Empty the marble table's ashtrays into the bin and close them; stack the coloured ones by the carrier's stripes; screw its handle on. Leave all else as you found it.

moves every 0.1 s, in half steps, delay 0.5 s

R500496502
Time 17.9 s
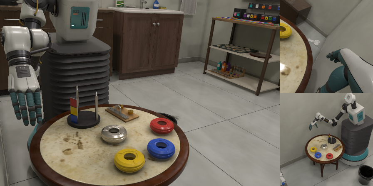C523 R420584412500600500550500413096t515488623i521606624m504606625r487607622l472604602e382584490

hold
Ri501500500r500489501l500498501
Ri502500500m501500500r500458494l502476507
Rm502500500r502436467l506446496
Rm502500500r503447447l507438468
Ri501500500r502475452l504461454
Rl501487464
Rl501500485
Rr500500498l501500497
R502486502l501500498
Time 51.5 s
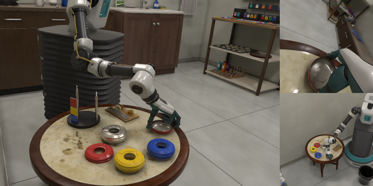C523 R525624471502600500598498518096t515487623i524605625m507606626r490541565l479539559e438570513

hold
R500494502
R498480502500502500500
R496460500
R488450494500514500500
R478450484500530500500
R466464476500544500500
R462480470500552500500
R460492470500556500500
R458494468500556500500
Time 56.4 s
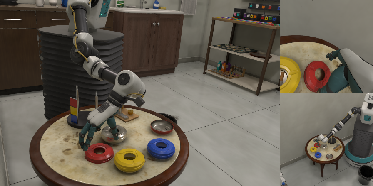C523 R468617424498600499416498445096t515487623i524605625m507606626r490541566l479539559e440562504

R492524502
R494530504
R498528504
R500524504
R498518502
R498508502
hold
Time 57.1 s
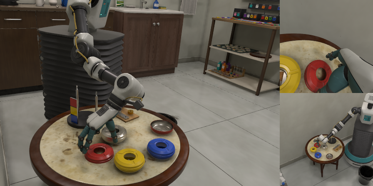C523 R467620424498600499416498445096t515487623i524605625m507606626r490541566l479539559e441562504

hold
hold
hold
hold
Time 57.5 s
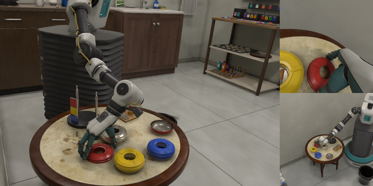C523 R467626424498600499416498445096t515487623i524605625m507606626r490541566l479539559e443563505

R496496502
hold
hold
hold
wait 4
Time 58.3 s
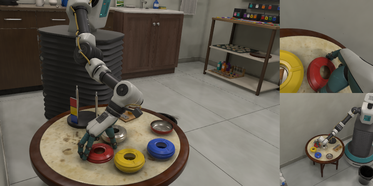C523 R466626424498600499416498445096t515487623i524605625m507606626r490541566l479539559e443563505

Rt500505502i500497501m500498500
Rt500510502i500488501m500488500
hold
R498494504t500506501i500496500m500489499
Rt501510504i500501501m500502500
Rt501520505i499498502m500499500r500500498l500500498
Rt501527505i499491502m500494501r500500497
Rt500522503i499487502m500488500l501500497
Ri499486503m500487501r500500497
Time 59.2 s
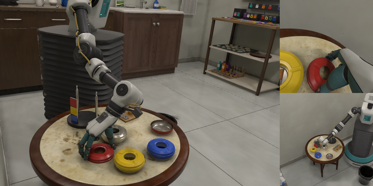C523 R466626424498600499416498445095t514489623i524598626m506599626r490541566l479539559e443563505

R500480502r500500497l501501498
R502454504498498502500m500489501l500500498
R510438510500484500500i499489502r500500497l500500498
R524440522502468500500
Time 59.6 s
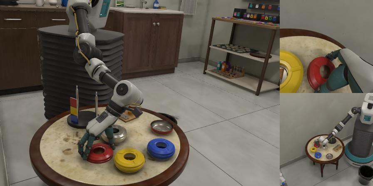C523 R466626424498600499416498445092t515495625i524602626m506602625r490541564l479540558e443563505

R536456532502454500500r500501497l500501498
R542474536502444500500
R544488536502440498500
R544492536502440498500i498489502m501490500r500501498l500501498
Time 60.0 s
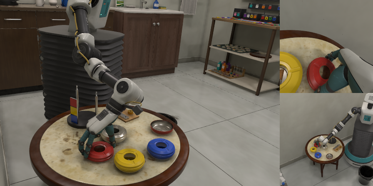C523 R467622424498600498417497445092t515494625i524600626m506600626r490541561l479540555e441563505

R544492536502440498500
R546494538504440500500
R546494538504440500500
R548494538502438498500
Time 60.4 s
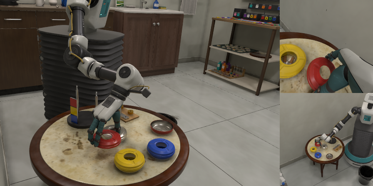C523 R473614430498600499437498423092t515494625i524600626m506601626r490541558l479541553e431567507

R546494538502438498500
R544494536502440500500
R546494536502440500500
R548492538502440500500
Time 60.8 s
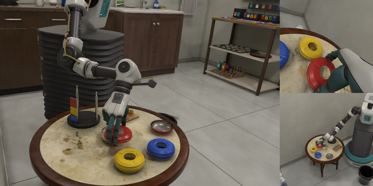C523 R483613437499600500475500403092t515494625i524600626m506601626r490542556l478542551e424570510

R546492538502440500500
R544494536502440500500
R546494536502440500500
R546492536502440502500
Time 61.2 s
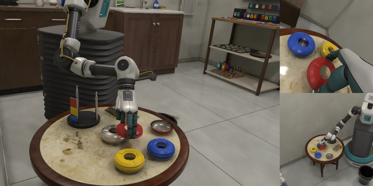C523 R493613444498600501519502402092t515494625i524600626m506601626r490542556l478542551e420571511

R546492538502440502500
R544494538502440502500
R546494538502438502500t499521503r499501500
R546492536502438502500
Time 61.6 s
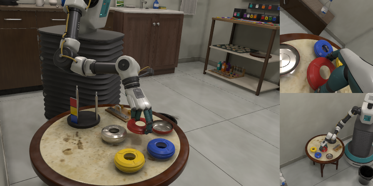C523 R503612452497600502559503419092t515494625i524600626m506601626r490542556l478542551e420571512

R546492536502440502500
R546492538502440500500
R542494536500446500500
R536494530500452502500
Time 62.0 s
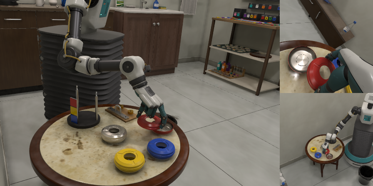C523 R511612458495600501584505447092t515494625i524600626m506601626r490542556l478542551e425571511

R524494520500468502500t502520503
R510494510500486500500
hold
hold
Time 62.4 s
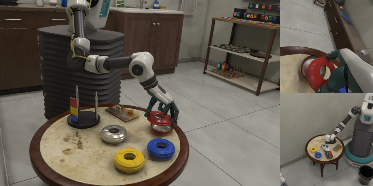C523 R521611466493600500599507488092t514493625i524600626m506601626r490543556l478542551e436569511

hold
hold
hold
R498496500
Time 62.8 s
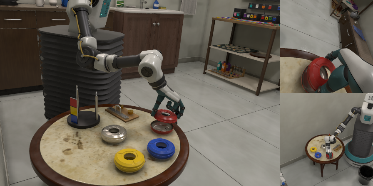C523 R528611471492600498598508517092t514493625i524600626m506600626r490543556l478542551e444568512

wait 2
R500514502
R500532504
R498538504
R498530504
R494518502
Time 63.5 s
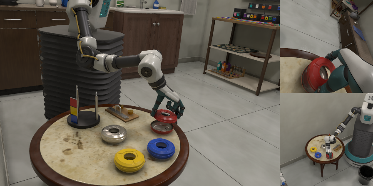C523 R527611471492600498598508517092t515493625i524600626m506600626r490543556l478542551e444568512

R490506500498500498500
R486498498
R486498500
R490500500502500494500
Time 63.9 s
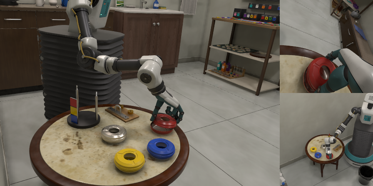C523 R527617471492600498598508517092t515493625i524600626m506600626r490543556l478542551e445569513

R492502500502500488500
R492504500502500486500
R494502502502500488500
R496500502502500492500
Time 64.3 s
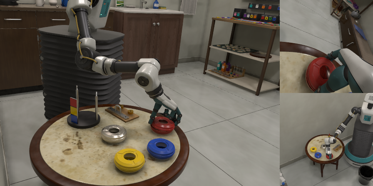C523 R525620470493600498598507517092t515493625i524600626m506600626r490543556l478542551e443570513

hold
Rt500519503i498489502m501489501
hold
hold
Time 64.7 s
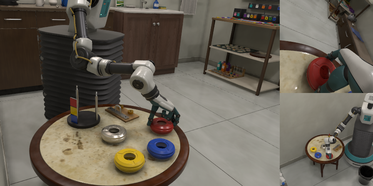C523 R524621470499600499599501517092t515493625i524600626m506600626r490543556l478542551e437570512

Rt500510502i499494501m501495500
R500496502t500501500i500501500m500500499
Rt500498500i500502500m500503500
Rt500497499i500504499m500504500
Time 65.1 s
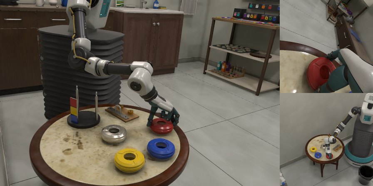C523 R524621470503600500598497517092t515493625i524600626m506600626r490543556l478542551e435570512

hold
hold
Rm500502500r500499504l500499501
Rt500499500i500501500l501498505
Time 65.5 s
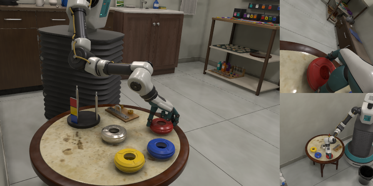C523 R524621470503600500599497517093t515492624i524600626m506601626r490543556l478542551e436570512

Ri500502500r501497504l500499504
Rt501499500r500499505l500499503
Rr500499505l501498503
Rl501498503
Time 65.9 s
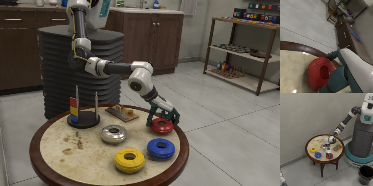C523 R524621470503600500598497517096t514489623i524604625m506604626r490543556l478542551e436570512

hold
Rr500500502
Rr500500501l500501501
R498494502
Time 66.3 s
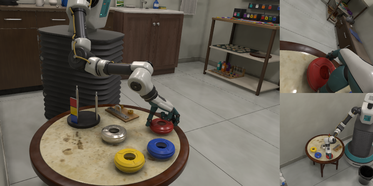C523 R524621470503600500598497517096t515488623i524605624m506606626r490540562l478540555e436570512

R498482502l500501501
R496460502
R476450492500494500500
R444456478500486500500
R414472464500478500500
R400486458500474500500
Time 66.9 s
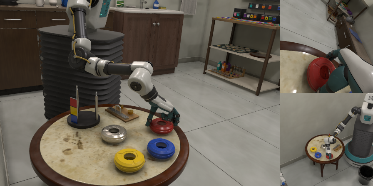C523 R524621470503600500598497517096t515488623i524606624m506606626r490540566l479539558e436570512

R396494456502474500500
R394496456502474500500
R396496458500474500500
R398496460500474500500
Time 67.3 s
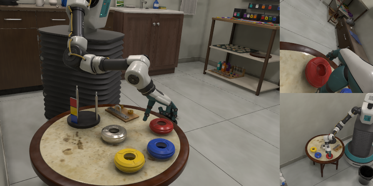C523 R521614469503600500598497520096t515488623i524606624m506606626r490540566l478539559e429567506

R414496466502480500500
R436494474502484502500
R460494486500490502500
hold
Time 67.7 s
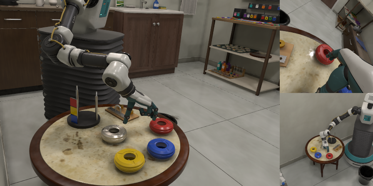C523 R498612459503600501592497539096t515488623i524606624m506606626r490540566l478539559e412553494

hold
hold
R498496502
R498498502
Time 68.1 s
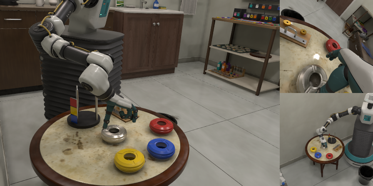C523 R480612451502600501585497553096t515488623i524606624m506606626r490540566l478539559e405542489

R492512502
R490524504
R490530504
R494528502
R498524502
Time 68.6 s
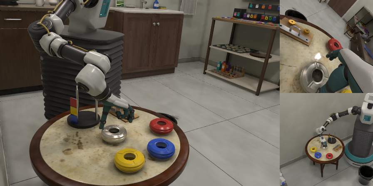C523 R478612451502600501584498554096t515488623i524606624m506606626r490540566l478539559e404541488

R500520502
R500510502
hold
hold
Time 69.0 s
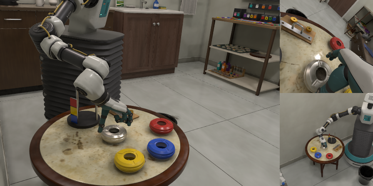C523 R477617451502600501584498554096t515488623i524606624m506606626r490540566l478539559e405544490

hold
hold
hold
R498494504
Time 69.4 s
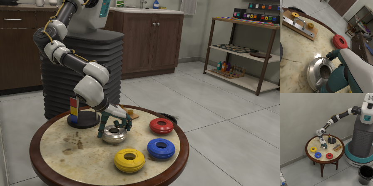C523 R477622451502600501584498554096t515488623i524606624m506606626r490540566l478539559e408548491

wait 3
Rt500505501i500492501m500495499
Rt500512501i500491501m500489499
Ri500492501m500489500
Rt500505501i500496501m500500501
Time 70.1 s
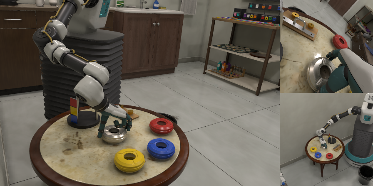C523 R477622451502600501584498554096t515488623i524606624m506606626r490540566l478539559e408548491

Rt500513503i499492502m500497501r500500498l501500499
Rt500521504i499487503m500491501r500500497l501500497
Rt500525503i499486502m500489500
Rt501525502i499486502m500489500r500500497
R498496502r500500497l501500498
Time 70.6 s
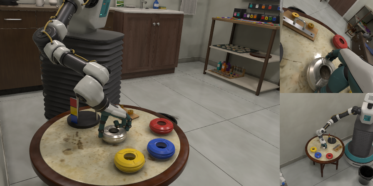C523 R477622451502600501584498554094t515492624i524600625m506600625r490540566l478539559e408548491

R492478500l501501498
R480460494r500500497l500501498
R448464480l500500498
R416482468r500501497l500500498
